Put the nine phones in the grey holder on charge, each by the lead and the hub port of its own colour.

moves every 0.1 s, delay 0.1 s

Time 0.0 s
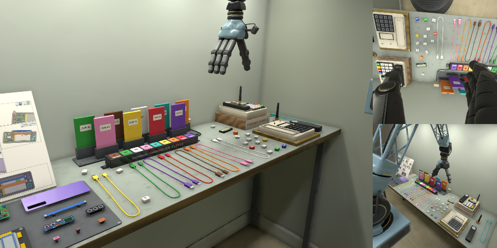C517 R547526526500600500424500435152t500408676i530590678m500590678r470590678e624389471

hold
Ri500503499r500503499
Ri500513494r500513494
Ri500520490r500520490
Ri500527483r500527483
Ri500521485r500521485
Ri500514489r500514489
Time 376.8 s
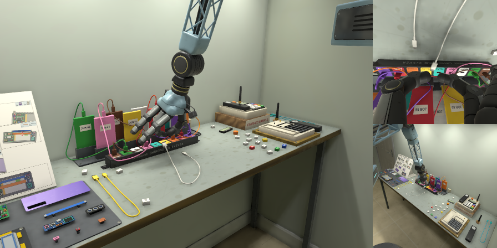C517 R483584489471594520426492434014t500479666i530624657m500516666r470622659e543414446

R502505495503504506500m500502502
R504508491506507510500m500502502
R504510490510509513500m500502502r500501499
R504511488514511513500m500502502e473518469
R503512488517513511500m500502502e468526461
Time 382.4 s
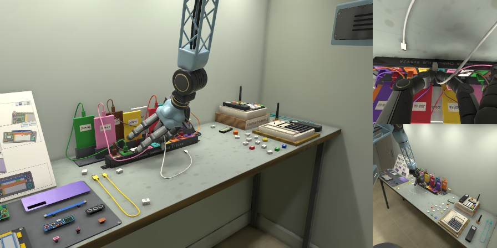C517 R481588488465584542423500436001t500489676i530624657m500513678r470626655e528421426

R504484495495500496500
R504483494493500494500
R505486494491500493500
R503492496493500494500
R501496499
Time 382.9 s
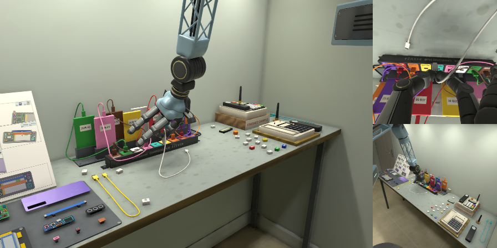C517 R482582486470588537423500436001t500489676i530624657m500513678r470626655e532413427

hold
hold
hold
hold
hold
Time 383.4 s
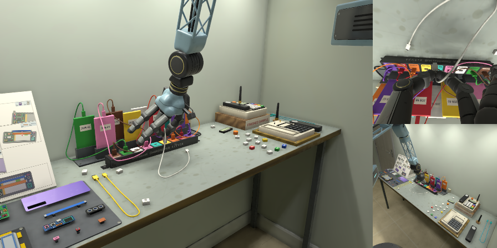C517 R483581486473591533423500436001t500489676i530624657m500513678r470626655e533412427

hold
hold
hold
hold
R506486500
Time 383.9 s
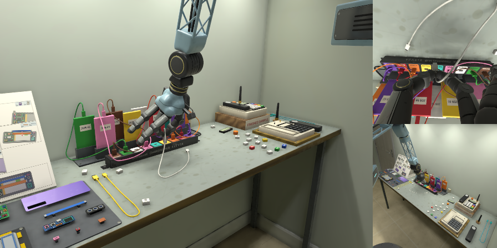C517 R483581486473591533423500436001t500489676i530624657m500513678r470626655e533412427

R512471500
R518456500499500500500
R521450499498500499500
R522441499498500498500
R521435499497500498500
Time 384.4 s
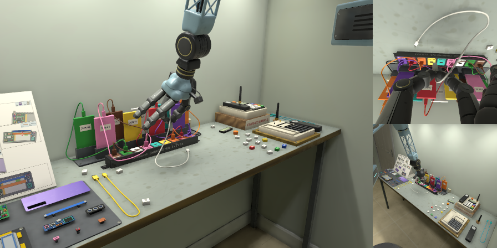C517 R489565486474591532423500436001t500489676i530624657m500513678r470626655e541396427

R519430499496500497500
R516429500496500496500
R511429498495500495500
R508428497495500495500e536458478
R507427498494501495500e535463477
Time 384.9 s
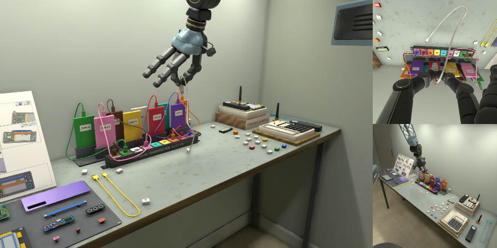C517 R498530485478594526423500436001t500489676i530624657m500513678r470626655e561369421

R506427497494501495500e534468479
R505428494494500495500e533471479
R507430488494500495500e532473479
R511434477494500495500e533474476
R516441466494500495500e534476474
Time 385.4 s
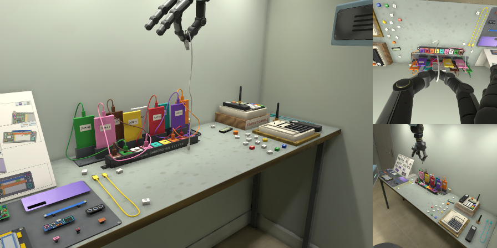C517 R502493482485597517423500436001t500489676i530624657m500513678r470626655e579351409

R520453453494500495500e535478472
R523466444494500494500e535480472
R525482437494500495500e532483474
R526493434494500495500e530486476
R527503433495500495500
